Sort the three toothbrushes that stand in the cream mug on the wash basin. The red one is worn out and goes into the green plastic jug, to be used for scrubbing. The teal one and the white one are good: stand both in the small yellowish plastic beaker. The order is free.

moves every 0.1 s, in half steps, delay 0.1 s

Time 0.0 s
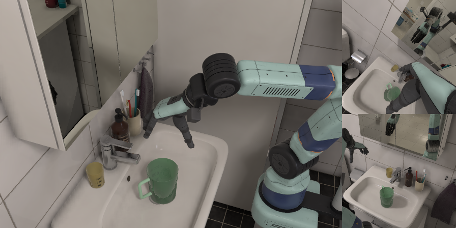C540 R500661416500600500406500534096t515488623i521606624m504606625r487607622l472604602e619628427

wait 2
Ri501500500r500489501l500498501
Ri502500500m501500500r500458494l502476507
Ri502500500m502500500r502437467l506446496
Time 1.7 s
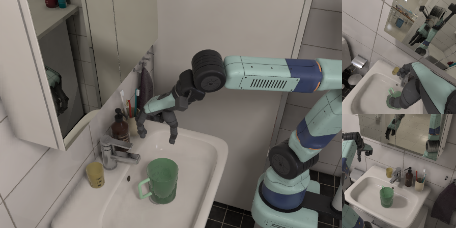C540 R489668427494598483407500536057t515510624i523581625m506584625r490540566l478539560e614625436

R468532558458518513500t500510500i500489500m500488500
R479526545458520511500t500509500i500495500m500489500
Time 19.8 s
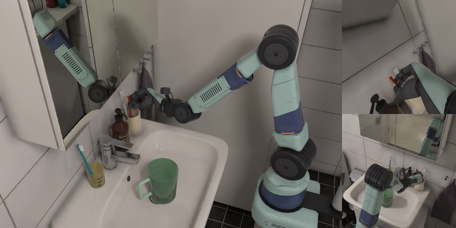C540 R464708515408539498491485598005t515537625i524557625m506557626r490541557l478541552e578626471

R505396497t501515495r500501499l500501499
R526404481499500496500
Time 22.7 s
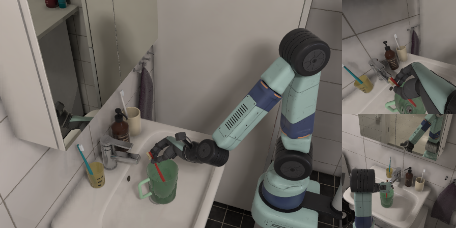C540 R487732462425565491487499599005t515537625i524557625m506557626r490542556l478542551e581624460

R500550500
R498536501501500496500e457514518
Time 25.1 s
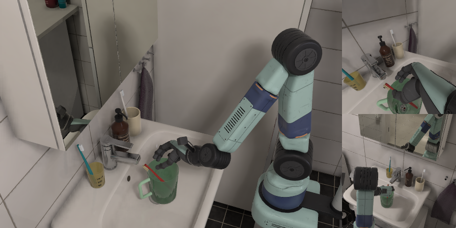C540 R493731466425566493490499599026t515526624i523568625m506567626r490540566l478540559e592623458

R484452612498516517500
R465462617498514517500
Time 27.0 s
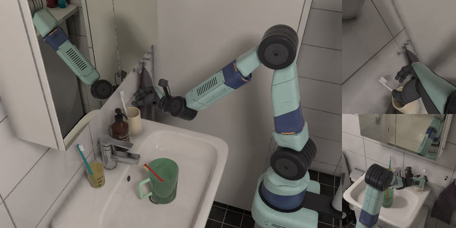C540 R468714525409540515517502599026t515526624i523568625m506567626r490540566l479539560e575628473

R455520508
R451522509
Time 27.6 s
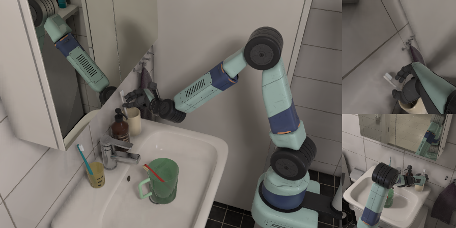C540 R458718527410540515517502599026t515526624i523568625m506567626r490540566l479539560e566632479

hold
hold
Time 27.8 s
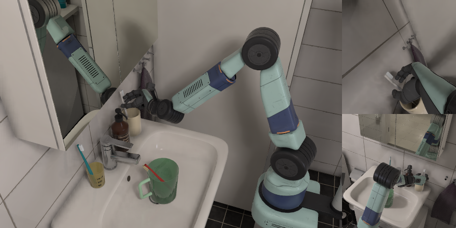C540 R457719527410540515517502599026t515526624i523568625m506567626r490540566l479539560e565632479

Rt500505500i500496500m500495500
hold
Rt500505500i500495500m500494500
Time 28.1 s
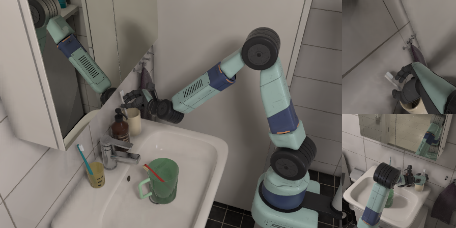C540 R457719527410540515517502599022t515528625i524566625m506565626r490540566l479539560e565632479

Rt500505500i500495500m500494500
Rt500504500i500495500m500494500
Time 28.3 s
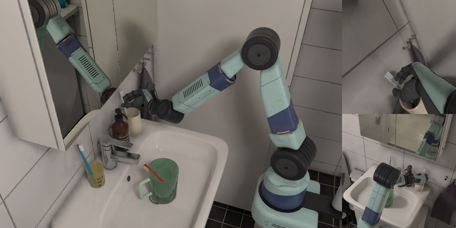C540 R457719527410540515517502599016t515531625i524563625m506561626r490540566l479539560e565632479

Rt500505500i500495500m500494500
Rt499505500i500495500m500494500
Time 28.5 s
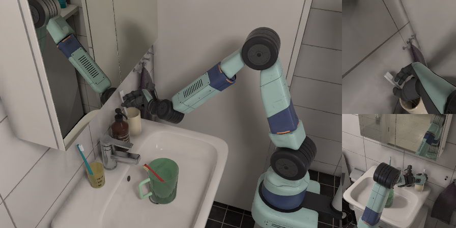C540 R457719527410540515517502599010t516534625i524560625m506558626r490540566l479539560e565632479

Rt499500500i500495500m500499499
Rt500503499i500499500m500497499
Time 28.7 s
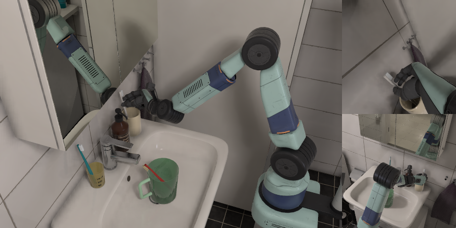C540 R457719527409540515517502599008t515534625i524558626m506556627r490540566l479539560e565632479

Rt501509497i499498499m500495498r500500499l500500499
Rt501515495i499496498m499493497r500500497l500500497
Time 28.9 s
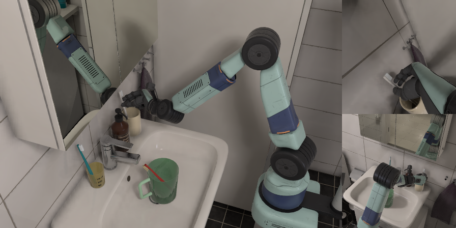C540 R457719527409540515517502599008t515534625i524557626m507556626r490540566l479539560e565632479

Rt501517494i499493497m499492496l501500497
Rr500500497
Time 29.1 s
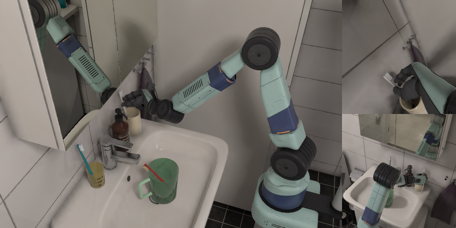C540 R457719527410540515517502599006t515535624i524557625m506556626r490540564l479539558e565632479

Rm500491496r500500497l501501497
hold
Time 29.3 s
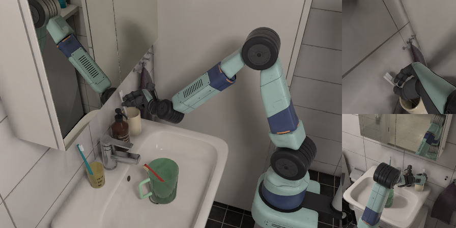C540 R457719527410540515517502599005t515536624i524557625m506556626r490540563l479539557e565632479

Rr500500497l500500498
Rt502515495r500500497l500500498
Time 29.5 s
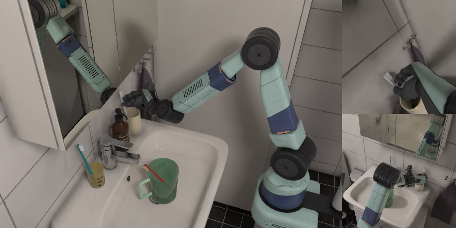C540 R457719527410540515517502599005t515536624i524557625m507556626r491540561l479540555e565632479

hold
R502490499501500502500r499501497l500501498
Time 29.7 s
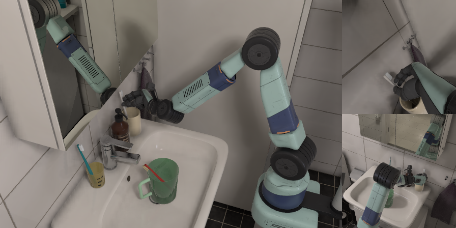C540 R457719527410540515517502599005t516536624i524557625m507555626r491540559l479540553e565632479

R505474497
R511450493501500504500
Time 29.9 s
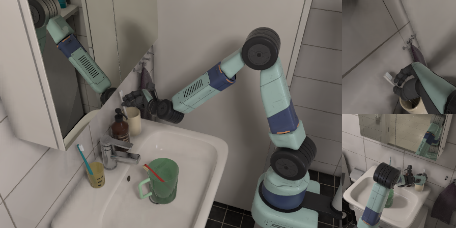C540 R457718527409540515517502599005t516536624i524557625m507555626r490541558l479540552e566632478

R516430491503500503500r500501499l500501499
R524410487503500505500
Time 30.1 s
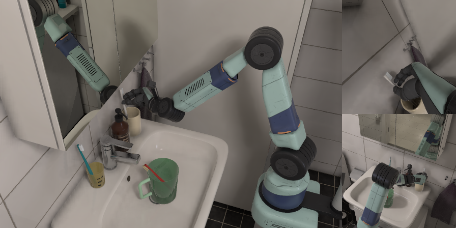C540 R458713526409538515517502599005t516536624i524557625m507555626r490541557l479541552e570630476

R527396484502500506500
R543398476502500506500r500502499
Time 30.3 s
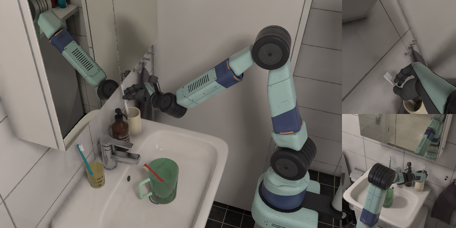C540 R460705525408537515517501599005t516536624i524557625m507555626r490542556l478541551e576627471

R569414465503500505500
R595434452
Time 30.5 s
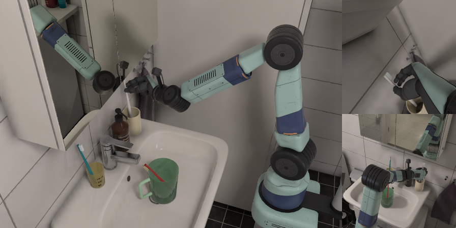C540 R464696523408535515517501599005t516536624i524557625m507555626r490543556l478541551e585624466

R609452442503500503500
R600464425503500503500
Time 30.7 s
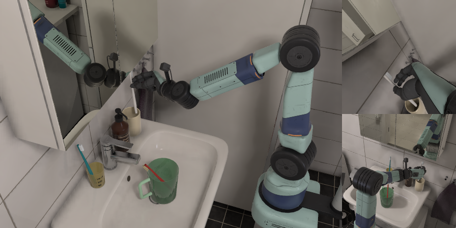C540 R473690519407534516517500599005t516536624i524557625m507555626r490543556l478541551e595622458

R582472403505498503500
R547480384505498503500
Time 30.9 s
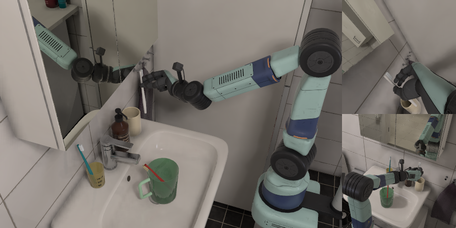C540 R482687512407533516517499599005t516536624i524557625m507555626r490543556l478541551e605622452

R513488372505498503500
R483496368503500503500
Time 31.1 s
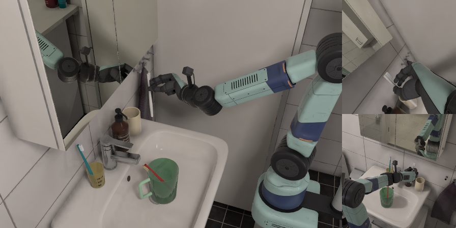C540 R486685502406532516516498599005t516536624i524557625m507555626r490543556l478541551e610623449

R466500366503500503500
R458502366
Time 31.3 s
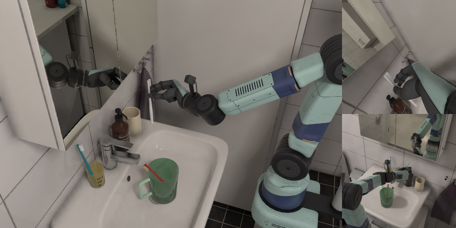C540 R484685490406530516516497599005t516536624i524557625m507555626r490543556l478541551e609623451

R456502367503498503500
R454504367
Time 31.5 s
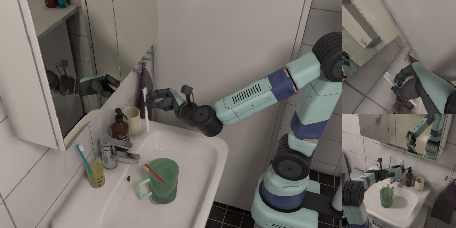C540 R481685479406530517516496599005t516536624i524557625m507555626r490543556l478541551e603622454

R449504371503498503500
R437512380505500503500
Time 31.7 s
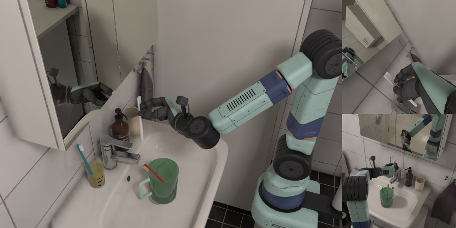C540 R477685467406529517516496599005t516536624i524557625m507555626r490543556l478541551e594622457

R420520393505500505500
R402532419505498505500e338540521
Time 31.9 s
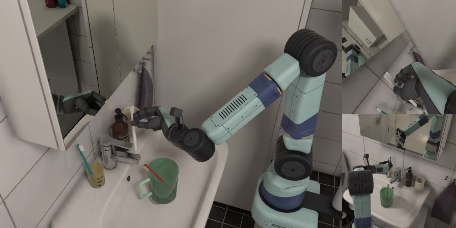C540 R471686457406528517516494599005t516536624i524557625m507555626r490543556l478541551e581624459

R389540449503498505500
R390544482503498503500
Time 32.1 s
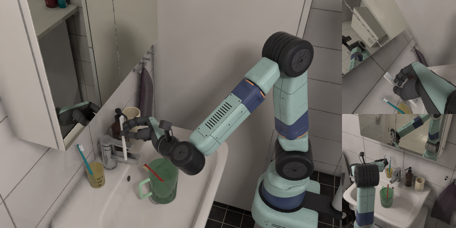C540 R462689449405526517516493598005t516536624i524557625m507555626r490543556l478541551e567628460

R403542501503498503500
R425534514
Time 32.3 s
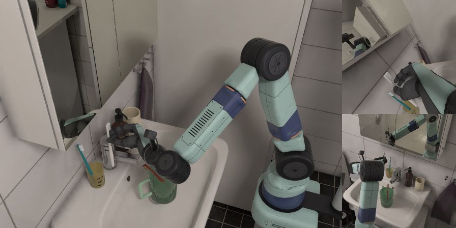C540 R453693448405526517516493598005t516536624i524557625m507555626r490543556l478541551e557633461

R446526516
R466516513502500501500
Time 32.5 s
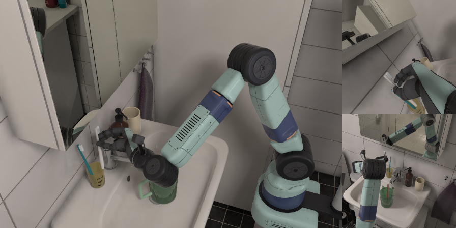C540 R446696449405525517516492598005t516536624i524557625m507555626r490543556l478541551e553635461

hold
R494502502
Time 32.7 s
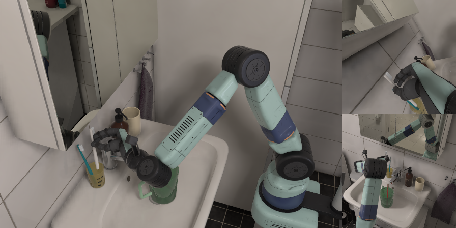C540 R443697450405524517516491598005t516536624i524557625m507555626r490543556l478541551e551637461

hold
hold
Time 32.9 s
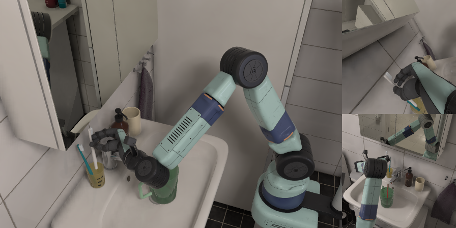C540 R443697450405524517516491598005t516536624i524557625m507555626r490543556l478541551e551637461

hold
R500520500501498502500
R502542501503498503500
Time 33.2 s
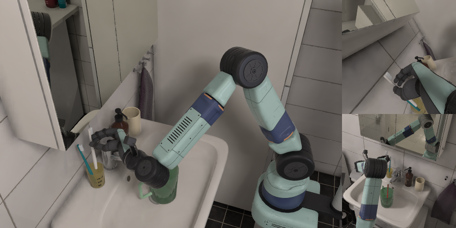C540 R443698450404524517516491598005t516536624i524557625m507555626r490543556l478541551e550637461

R502572501505498505500
R502588501506498507500
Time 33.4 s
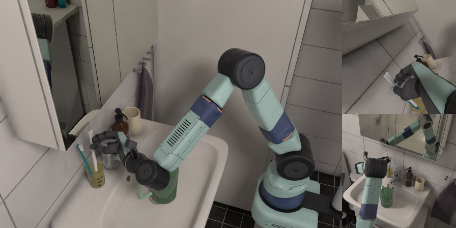C540 R443703451404522517515490598005t516536624i524557625m507555626r490543556l478541551e547639461

R502588501506498507500
R502576501
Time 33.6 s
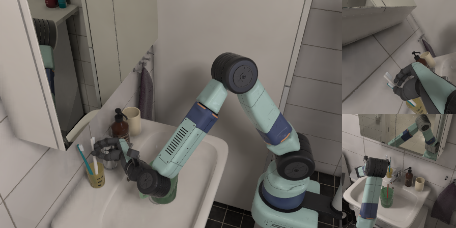C540 R443711451403520517515488598005t516536624i524557625m507555626r490543556l478541551e542643460

R502556499503500503500
R501542502502500501500
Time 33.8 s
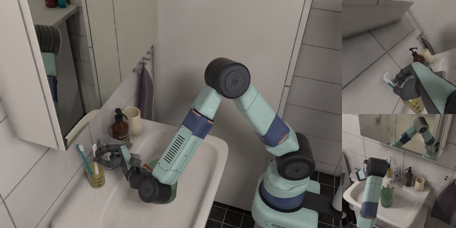C540 R443717451403519517514488598005t516536624i524557625m507555626r490543556l478541551e538646459

R502524499502500501500
hold
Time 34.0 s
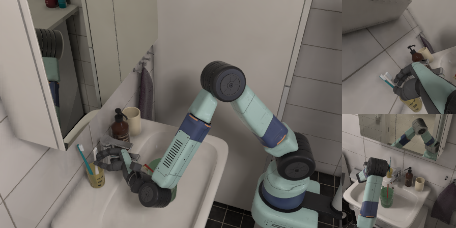C540 R443719451403518517515487598005t516536624i524557625m507555626r490543556l478541551e536647459

R500502500
hold
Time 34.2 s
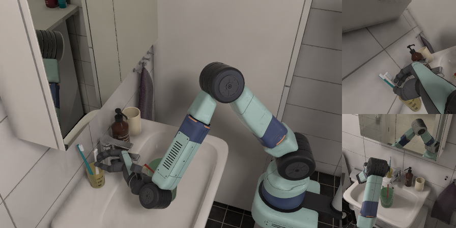C540 R444720451403518517515487598005t516536624i524557625m507555626r490543556l478541551e536647459

hold
R500500500
Rt501511497i499495499m499493497
Rt500504499i500498500m499498499
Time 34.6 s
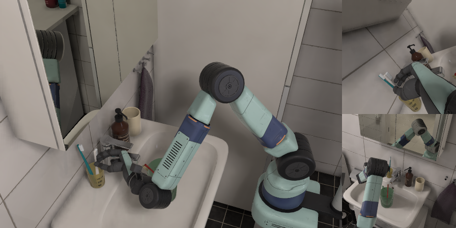C540 R443720451403518517515487598007t516535625i524557626m507556626r490543556l478541551e536647459

R502500499t500499500i500501500m500501500
Rt500497500i500503500m500503500
R506500498t500495500i500505500m501505500
R516498498t500483499i500517499m500518499r500498504l500500503
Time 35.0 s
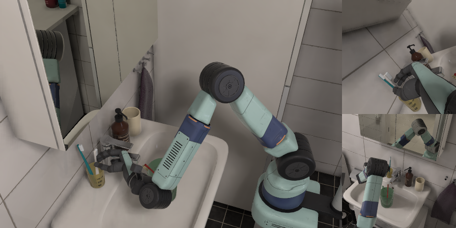C540 R444720451403518517515487598010t516533625i524559626m507558626r490543556l478541551e536647459

R531496494t499481500i500519500m500522499l500499503e512490505
R554492492t499486500m499517499r500498507l501498506
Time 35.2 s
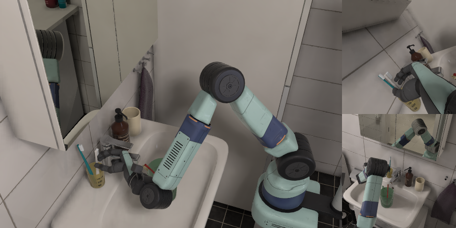C540 R445720451403518517515487598029t516524624i524568625m507568626r490542558l478541553e537646459

R571488487m499507500r500500504
R585480485r500500504l500500503
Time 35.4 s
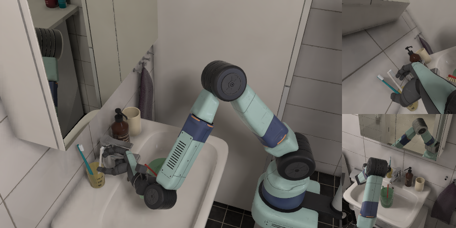C540 R450719450403518517514487598048t515515625i524578626m507579625r490541562l479540556e540644459

R587474485l500500502
R579472485r500500502l500500502
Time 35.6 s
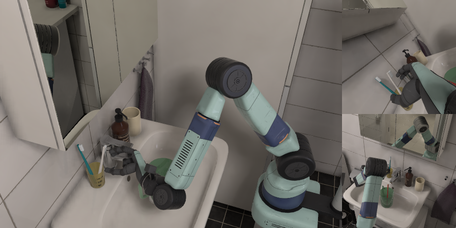C540 R458717448403518517514487598050t515514625i524579626m506580626r490541564l478540558e544641458

R567474488
R549482491r500499501
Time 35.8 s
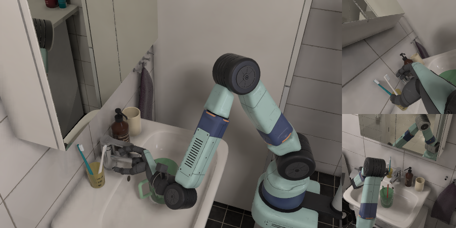C540 R465715447403518517514487598050t515514625i524579626m506579626r490541565l479539559e549638458

R534486495r500499501
R518492497
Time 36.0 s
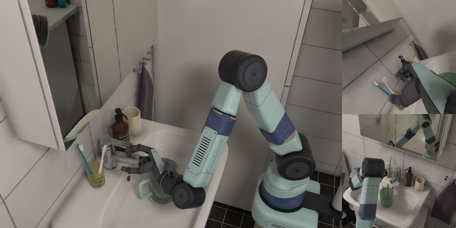C540 R469713446403518517514487598050t515514625i524579626m506579626r490541565l479539559e551636457

hold
hold
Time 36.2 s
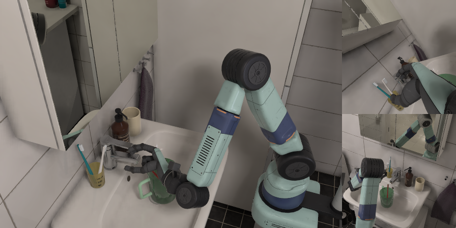C540 R470712446403518517514487598050t515514625i524579626m506579626r490540566l479539559e552636457

hold
hold
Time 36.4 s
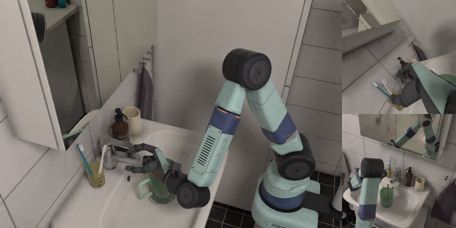C540 R471712446403518517515487598050t515514625i524579626m506579626r490540566l479539559e552636457

hold
hold
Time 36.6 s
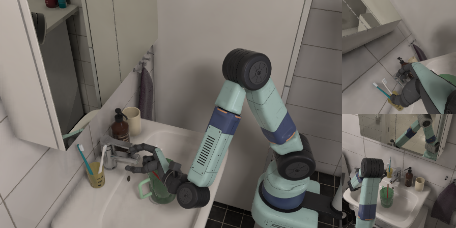C540 R471712446403518517515487598050t515514625i524579626m506579626r490540566l479539559e552636457

hold
hold
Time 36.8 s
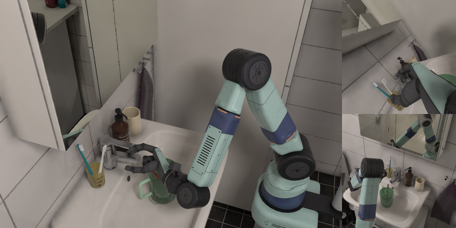C540 R471712446403518517515487598050t515514625i524579626m506579626r490540566l479539559e552636457

hold
hold
